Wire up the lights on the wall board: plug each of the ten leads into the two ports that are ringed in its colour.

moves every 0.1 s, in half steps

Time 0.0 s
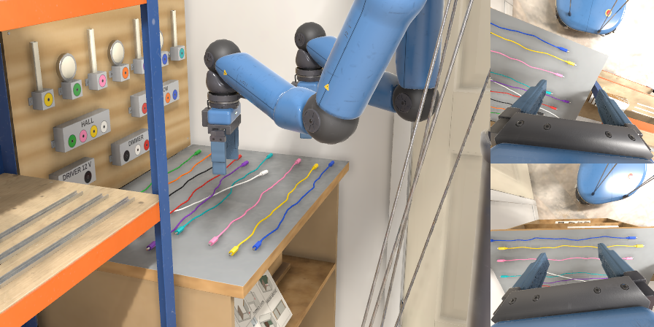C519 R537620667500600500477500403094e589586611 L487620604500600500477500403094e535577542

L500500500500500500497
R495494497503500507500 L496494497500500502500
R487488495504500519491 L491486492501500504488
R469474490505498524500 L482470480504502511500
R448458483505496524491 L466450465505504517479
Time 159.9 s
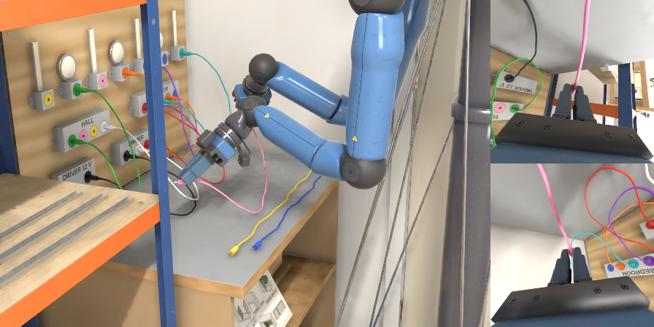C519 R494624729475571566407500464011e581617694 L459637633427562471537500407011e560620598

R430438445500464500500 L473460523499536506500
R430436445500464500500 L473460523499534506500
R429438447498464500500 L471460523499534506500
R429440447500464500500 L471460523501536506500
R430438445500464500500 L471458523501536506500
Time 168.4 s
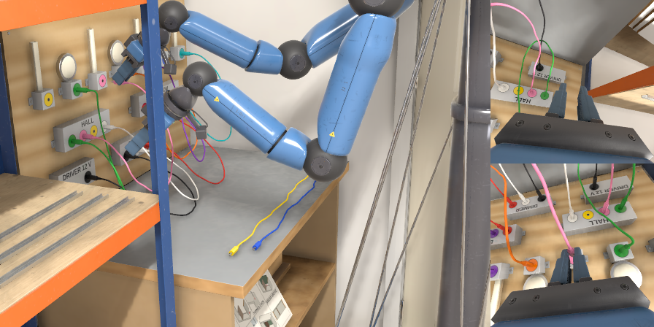C519 R417589686435571527461500408011e528577683 L432617626430571511484500401024e540616602

L500504478498492500500
L500502492
hold
hold
hold
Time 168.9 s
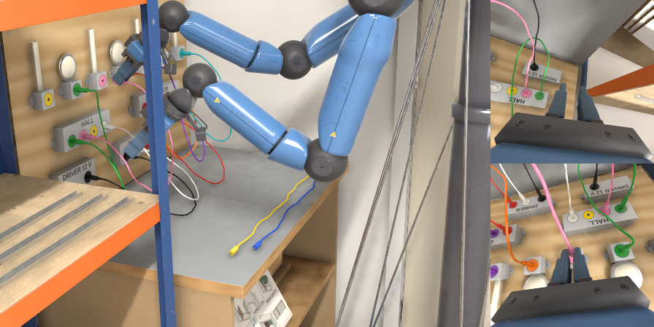C519 R417589686435571527461500408011e528577683 L432618624430571509487500401024e540617602

hold
hold
hold
hold
hold
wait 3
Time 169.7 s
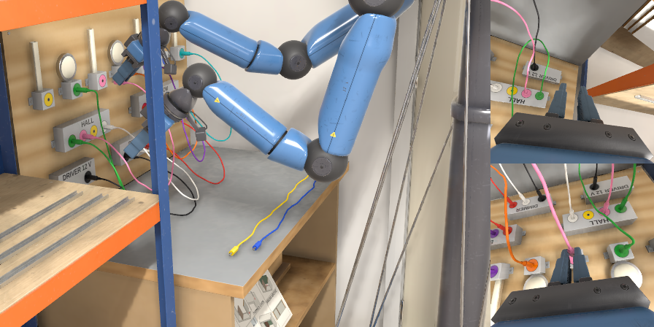C519 R417589686435571527461500408011e528577683 L432618624430571509487500401024e540617602

R491498502
R482498507
R480498510
R480498508
R482498507
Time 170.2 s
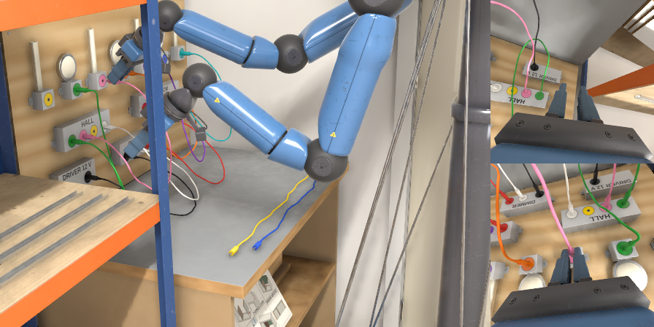C519 R413589688435571527461500408011e526573683 L432618625430571509487500401024e540617602

R482498507
R480500510
R479500512
R482500511502500500500
R479500512
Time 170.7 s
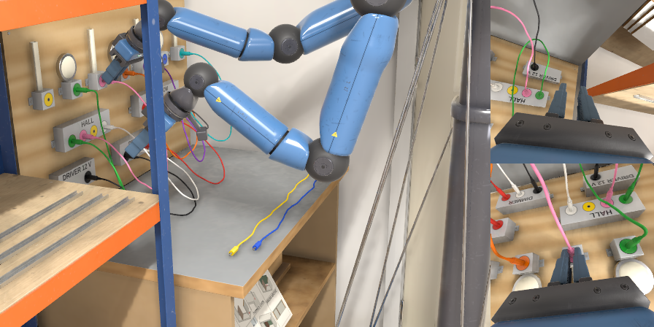C519 R409589689436572527461500408011e523567684 L433617624430571509487500401024e540617602

hold
hold
hold
L498502502
hold
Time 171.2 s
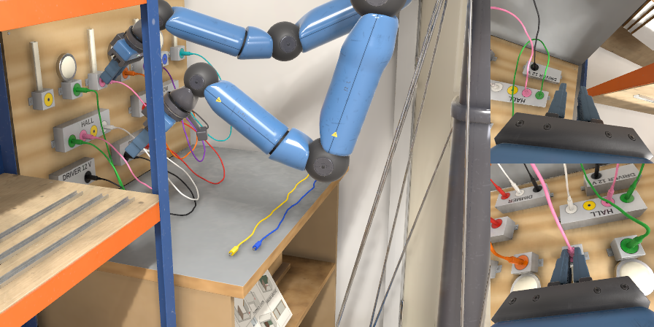C519 R408589689436572527462501408011e522566684 L433617624430571509487500401024e540617602

R493500503500500502500
R500498500500500500513
R502498498
hold
hold
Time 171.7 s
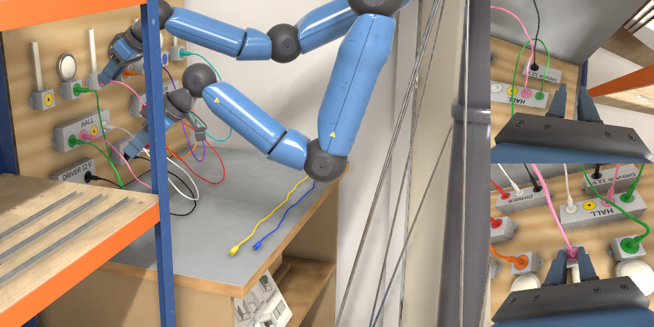C519 R408589690436572527462501408024e522567684 L432618625430571509486500401024e540617602

R504498499 L504498499
R509494496 L511506496500494500500
R520488490 L522514494500486500500
R540482482 L537522491500476500500
R562478476 L551530488500468500500
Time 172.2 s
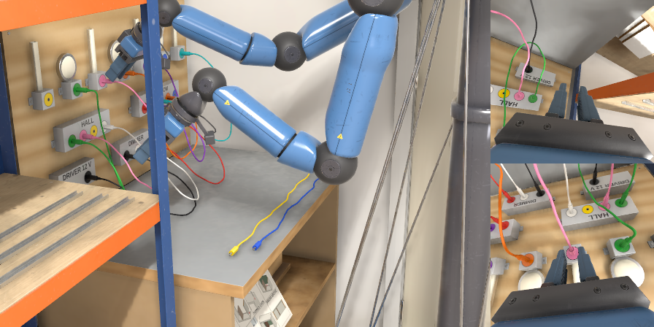C519 R413587687436572527462501408024e525572683 L437621623430571502497500400024e545618601

R579480471502502500500 L560534486500466502500
R590486471502504500500 L560536484500464502500
R591504486500510500500 L560538484500464500500
R586522507500518498500 L558538485500464498500
R584538527500524498500 L558538485500462500500
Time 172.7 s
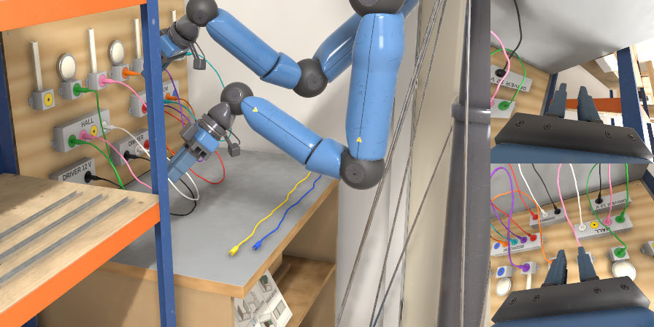C519 R439587683439572534453501412024e538588679 L455632618434571475535500406024e559620598

R583548541500530500500 L560538486500462500500
R582552549500534500500 L560538486500464500500
R582552549500534500500 L560538486500464500500
R584552550500534500500 L560538486502464498500
R584552550500534500500 L560538486502462498500
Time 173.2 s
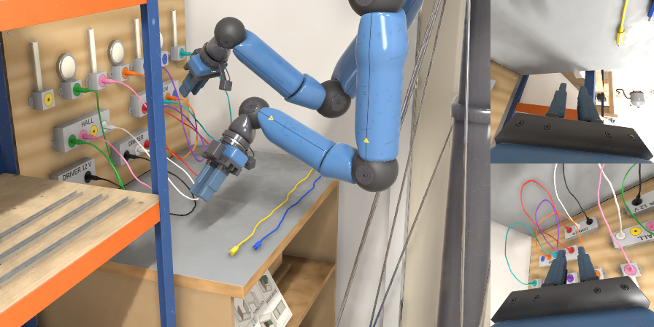C519 R462601696451571550429500430024e553603683 L472643614446571454565501424024e565620594

R582554549502534500500 L560538486500462500500
R582554549502534500500 L562538486500464500500
R584552550500534500500 L562538486500464498500
R584550550500534500500 L558536487500466498500
R582550547500532498500 L545528489500472500500
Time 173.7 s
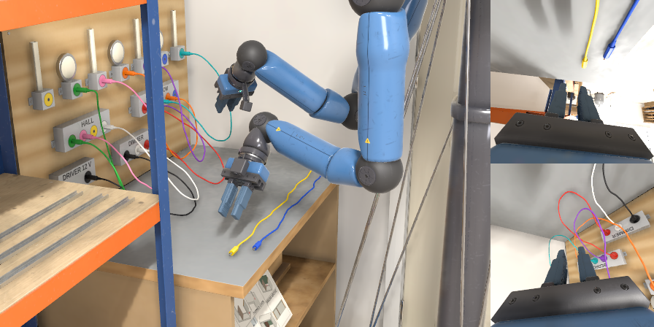C519 R483614709467571562412500453024e569612688 L487652611463571440585500448024e567619592

R583552545500532498500 L534520493500480500500
R582552547500532500500 L519510498500488500500
R582550547500532500500 L506504499
R583550545502534500500
R583550545502534500500
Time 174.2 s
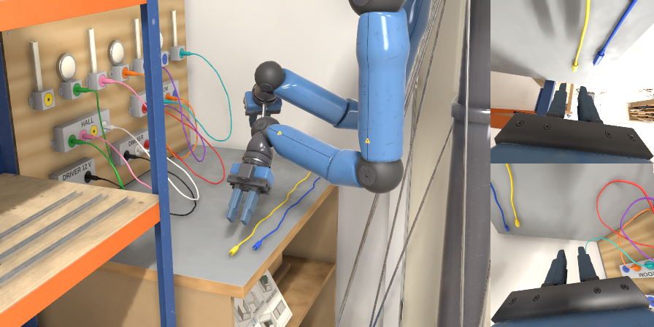C519 R508630723490571570401500486024e586618693 L492655610469570436590500457024e567619592

R583550545500532500500
R583550545500532500500
R581550545500532500500
R581550543500532500500
R583550543500532500500
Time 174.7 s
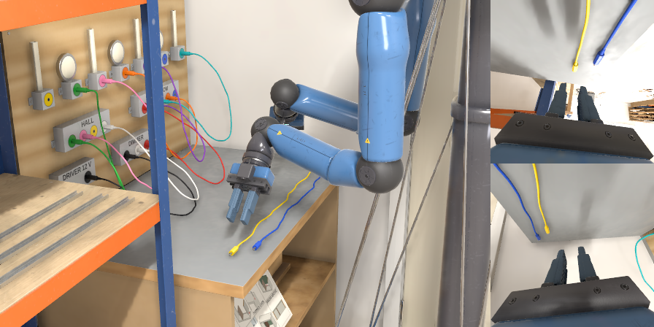C519 R529643734509571570401500514024e601620696 L492655610469570436590500457024e567619592

R581550543500532498500
R574546539500528498500
R563538533502524500500
R542524523502516500500
R520512510500508500500
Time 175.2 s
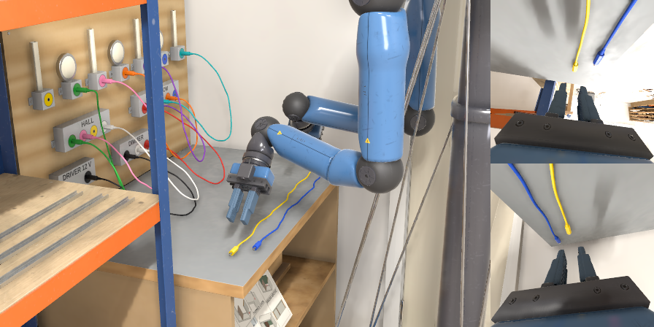C519 R548654744527570566407500538024e611619695 L492655610469570436590500457024e567619592

R507504504
hold
hold
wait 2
R503516507 L497516493
R505534513 L493532484500500498500
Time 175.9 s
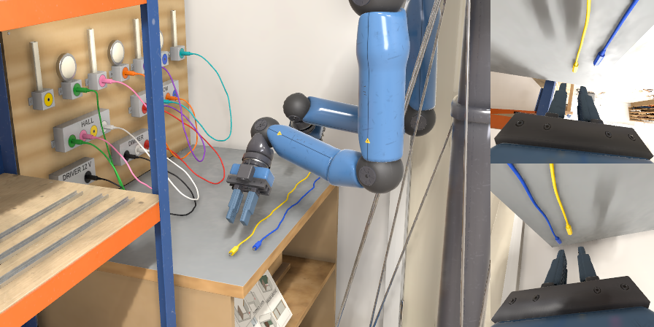C519 R548656745527570566408500538024e611619695 L492656609469570436590500457024e568619592

R507546518500502500500 L490544480
R506552520 L490550480
R503546513 L495544487
R501534504 L499534496
R500522500 L500522500
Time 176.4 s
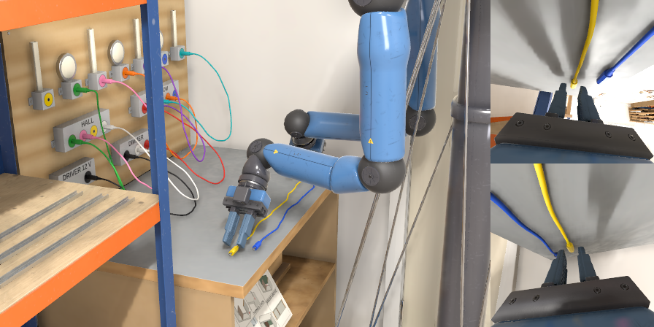C519 R550668749528570565408500539024e611619694 L490668605470571436590500457024e568619591

R500512498 L500512500
R500504498
hold
R500500500498500500476 L500500500502500500476
hold
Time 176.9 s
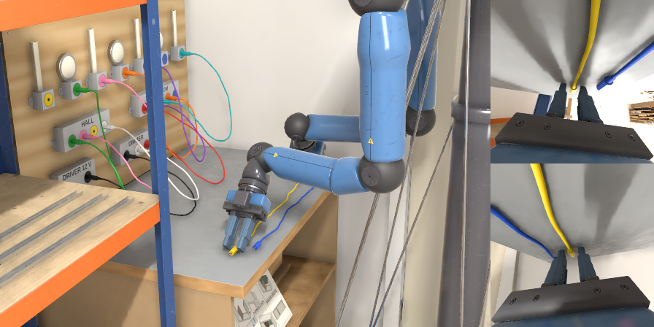C519 R550670749528571565408500539024e611619694 L489670605469571437590500457024e569619591

L502500500500500500500
hold
hold
hold
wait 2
R500490500 L500490500
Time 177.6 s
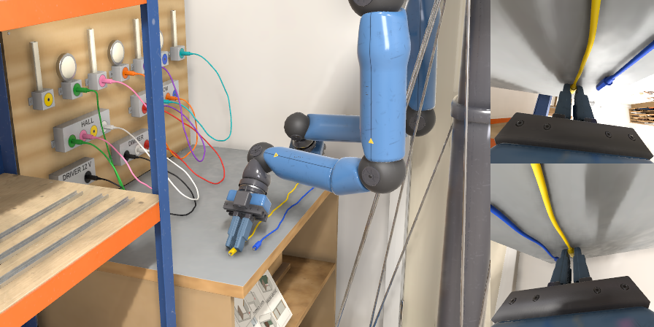C519 R550670749528571565408500539011e611619694 L490670605469571437590500457011e569619591

R498478498 L500480502
R493464496500498500500 L499468506500502500500
R485456493500494500500 L496458511500506500500
R470454488500484500500 L485454522500512500500
R452458484502476500500 L477456534500518500500
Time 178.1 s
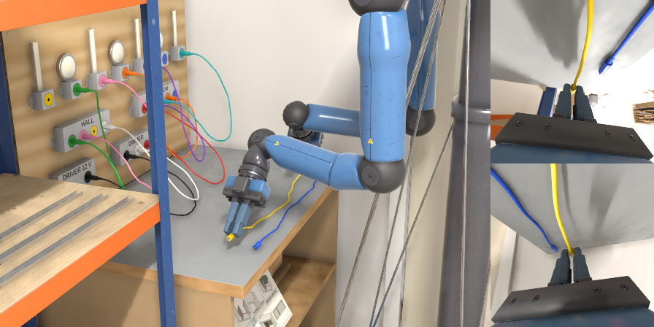C519 R546660747523571566406500533011e611619695 L488661608466571439588500452011e568619591

R438460481502470500500 L468460547498526500500
R431462480500468500500 L461462553500532500500
R429464477500466500500 L460464555500532500500
R427464477500464500500 L460464555500532500500
R429464477500466500500 L460462555500532502500
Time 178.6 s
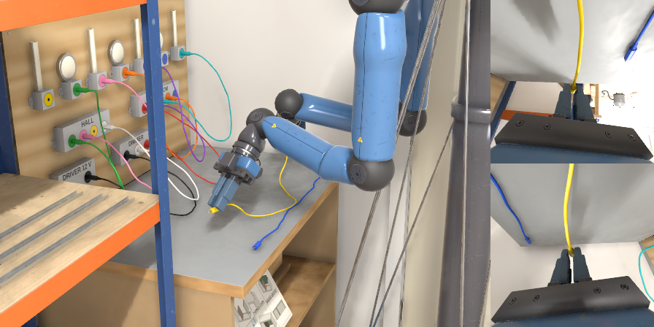C519 R527650741502570571400500502011e605620696 L478650622451571450571499429011e563620596

R429464477500466500500 L462462556502532502500
R429464477500464500500 L462462558500534500500
R431464476500466500500 L462464556500532500500
R439468479498470500500 L465468550500528500500
R446472483500474500500 L471472543500526500500
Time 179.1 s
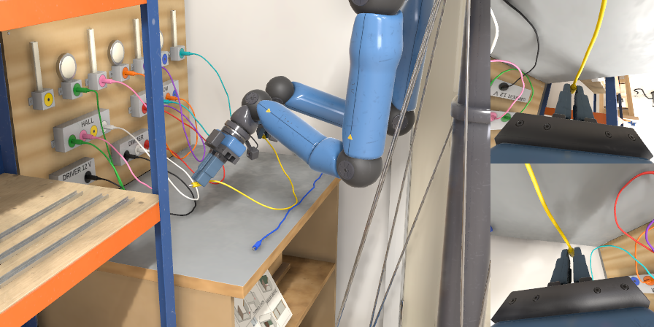C519 R508640735480571568404501471011e597619696 L468640638438571467547500411011e558619601

R466482487500482500500 L480480529502518500500
R483490493500490502500 L489488516502510500500
R495496497
hold
hold
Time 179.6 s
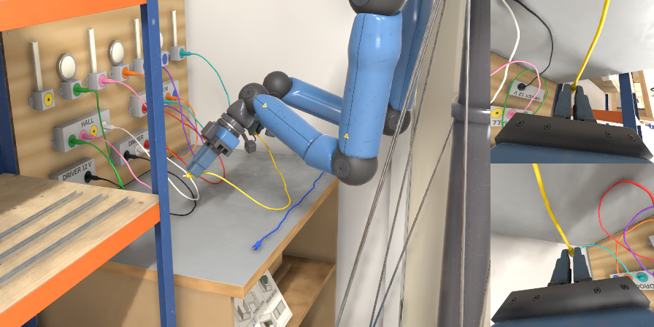C519 R503637733473571566407500462011e595619696 L465637642435571474538500407011e556619603

L500498500
R500502500 L500500500
R500510500e498510500 L500510500e500510500
R500524500e498526500 L500526500e500526500
R500534500e498536500 L500534500e500536500
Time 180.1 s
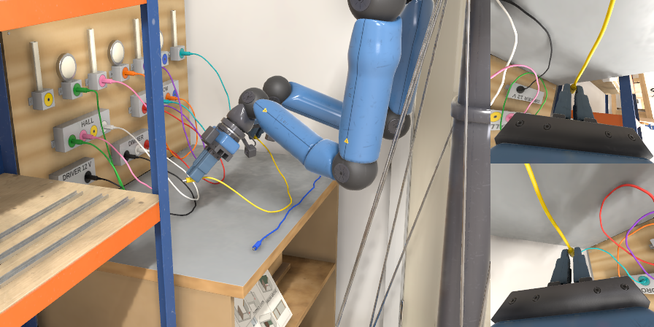C519 R503641733473571566407500462011e595622696 L465641642435571474538500408011e556622603

R500532500e498534500 L500532500e500534500
R500520500e498522500 L500520500e500522500
hold
hold
hold
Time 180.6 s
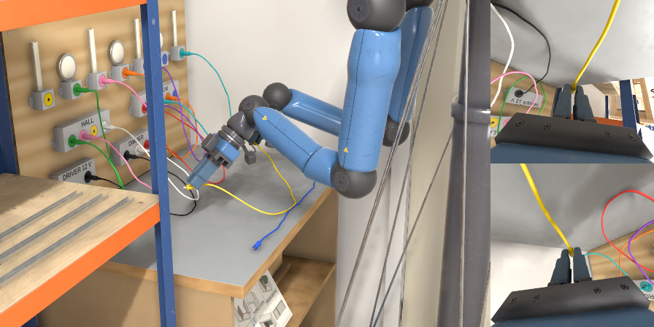C519 R503645733473571566407500462011e595627696 L465645642435571474538500408011e556627603

hold
R491494486500496502500 L493488496500504500500
R476486469501490504500 L482476490500508500500
R460476447502484509500 L469460483500514500500
R447468430502480513500 L459446481500520500500
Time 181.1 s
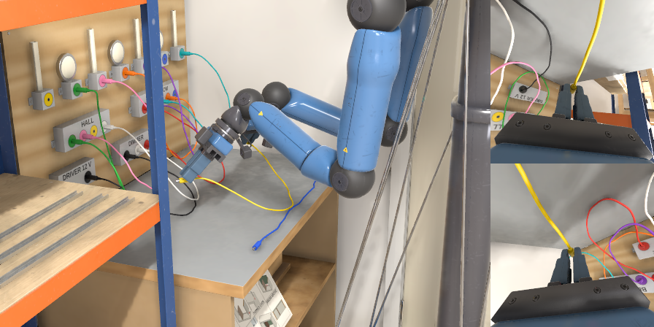C519 R496641724464568563411496454011e593626695 L460638640433571479530500405011e555627603

R442464423502478513500 L451436478500524502500
R441464421502476513500 L448432475500526502500
R439464420499476514500 L448432475500524500500
R441464421499476514500 L447432477500524500500
R441464421499476514500 L447432477498526502500
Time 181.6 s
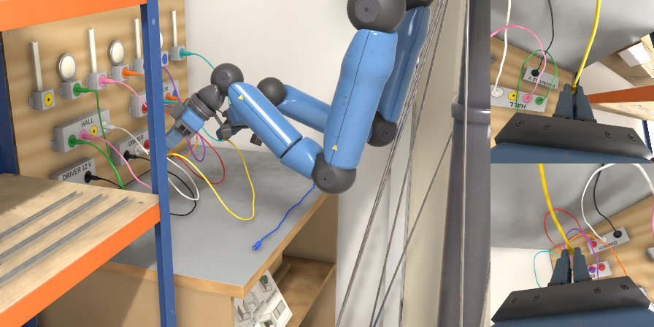C519 R479631702443562553425486436011e585625691 L445620633430571496506500400011e545625606

R439464420497476514500 L450432476498526502500
R439466420497476514500 L450430476500524500500
R441466419497476514500 L448432475500524500500
R441464419496476511500 L448432475500524500500
R441462421496478511500 L450432476500526500500
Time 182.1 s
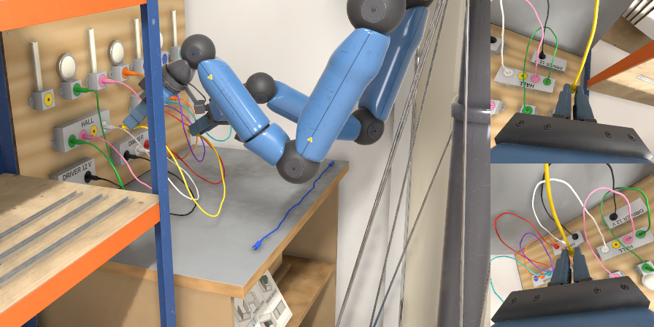C519 R462621680425555537443476421011e575622685 L431600626430571513482500402011e526619606

R441464421495478513500 L450432476500526500500
R443466421495478513500 L451434478500524500500
R446468426494478511500 L459442481500520500500
R453470438494482509500 L467454483500516500500
R470480457496488507500 L480470490500510500500
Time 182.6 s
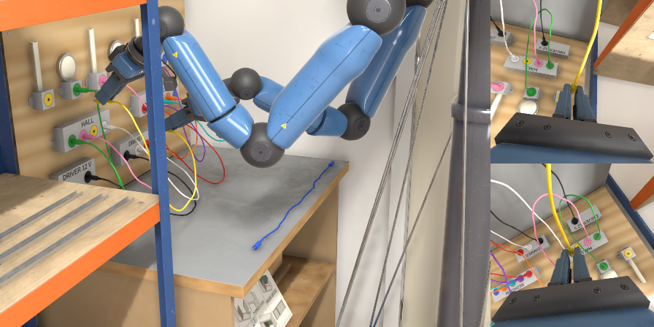C519 R447613660415548520461467414011e565617678 L419585621434571526463500407011e507608602

R484490478497492504500 L491484496
R493494493 L498494500500502502500
R500498500
hold
hold
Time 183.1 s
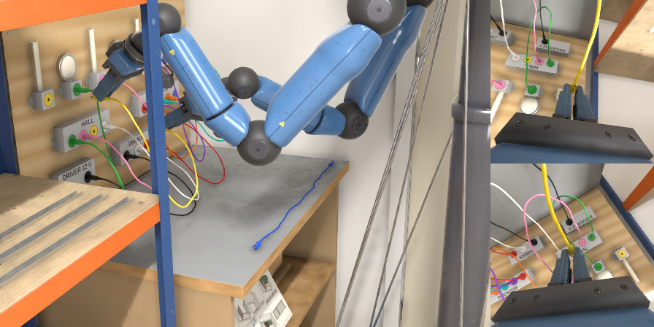C519 R446612658414548517464466413011e564616678 L418584621434571527461499408011e505606601

hold
hold
hold
R492500511497496493500
R483504523493494482500
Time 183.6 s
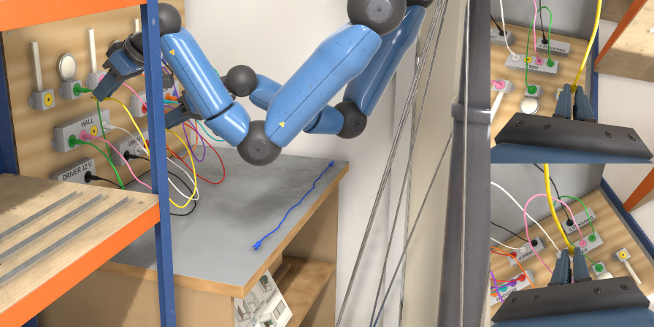C519 R445612660415551515464466413011e563615678 L418584621434571527461499408011e505606601

R475506532489490473500
R466506536487488473500
R450504537492492480500
R436504536496496489500
R428502534
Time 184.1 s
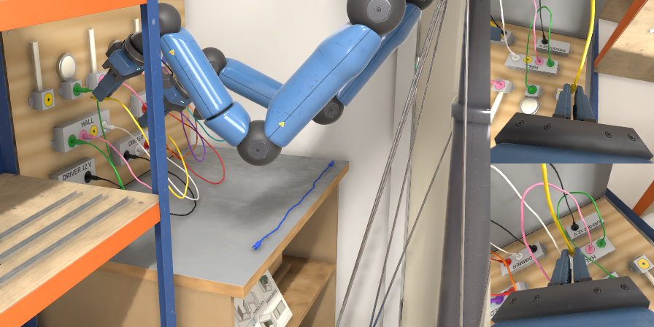C519 R433614669425566505464466413011e549607682 L418584621434571527461499408011e505606601

R426500534
R424500532
R427502528
R442512513
R461522492
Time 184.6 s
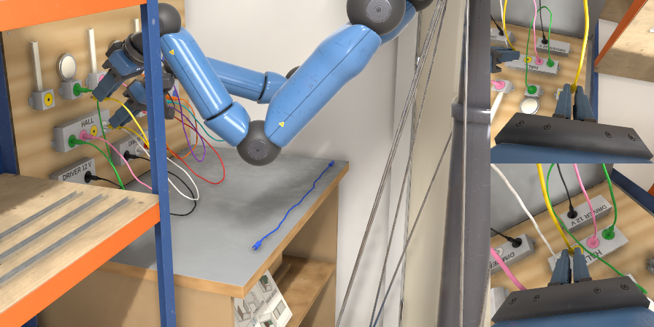C519 R412616676426567505464466413011e535594685 L418584621434571527461499408011e505606601

R480520486
R493512486500500500500
hold
hold
hold
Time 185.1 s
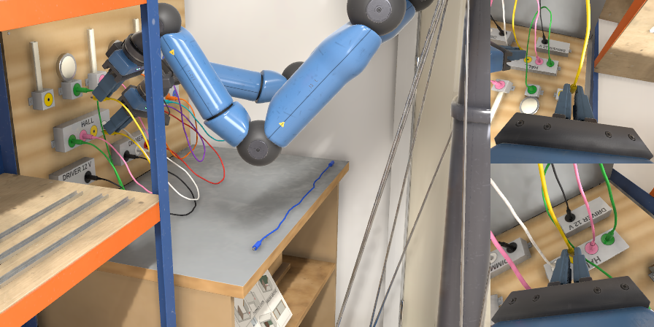C519 R411619674426567505464466413011e533591684 L418584621434571527461499408011e505606601

hold
hold
hold
R493500503
R485500505
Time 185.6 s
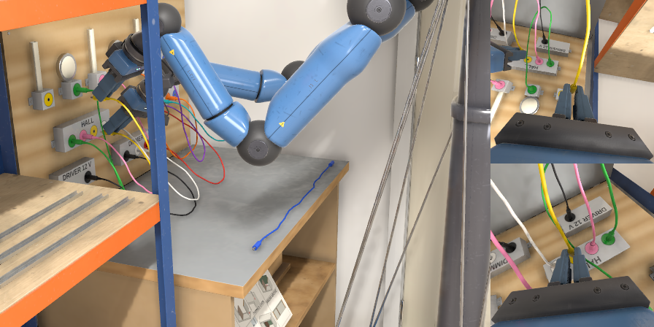C519 R410619674426567505464466413011e532590684 L418584621434571527461499408011e505606601

R482498507
R482500507
R484498507
R484498507
R480498508
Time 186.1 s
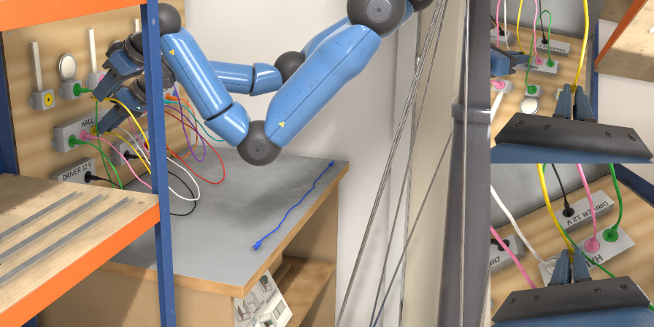C519 R405619676426567505464466413011e528584684 L418584621434571527461499408011e505606601

R478498510
R478498510
R480498510 L496502499500500498500
hold
hold
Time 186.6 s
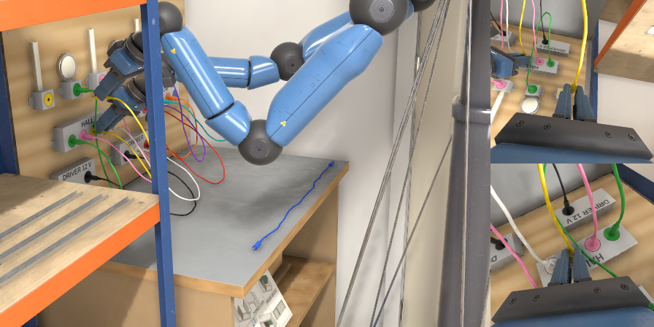C519 R403619676427568504463466413011e525579685 L419584620435571527461500408011e505606601

hold
hold
R482498509
R487498505
R496498501500500502500
R500500498500500500513
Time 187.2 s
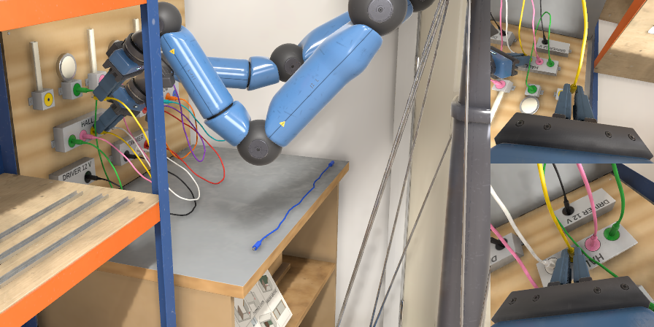C519 R403619676427568504464466413011e525580685 L418584620435571527461500408011e505606601

R500500498
L502498500
hold
hold
hold
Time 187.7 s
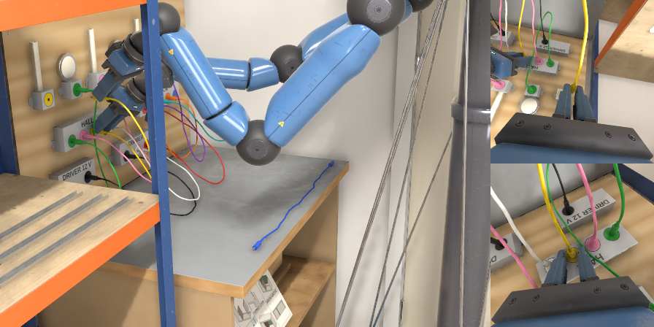C519 R403619676427568504463466413024e525580685 L418584621435571527461500408011e505606601

R507496497 L494500507
R513490495 L482498517
R527486489 L467500530
R546482483 L451502541
R564482474 L444504544
